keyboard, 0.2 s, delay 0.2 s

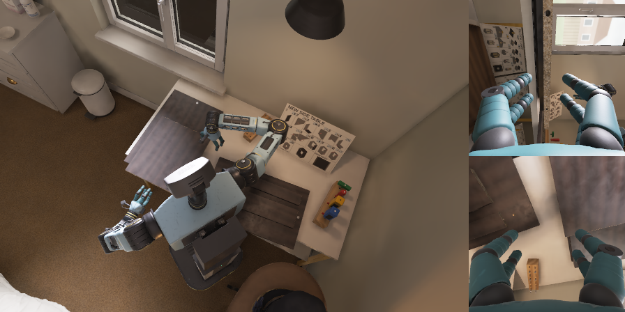R -1 1464 728, 0 100 0, -76 0 64, 85, tips 19 -50 131, 19 50 131, -19 50 131, -19 -51 131. L -354 1672 505, 42 0 91, 0 -100 0, 45, tips 19 31 131, 19 -30 131, -19 -31 131, -19 30 131. Base. Camera 2448, 7 91 40, 100 -8 0

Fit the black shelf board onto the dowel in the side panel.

R> x1 L> f1
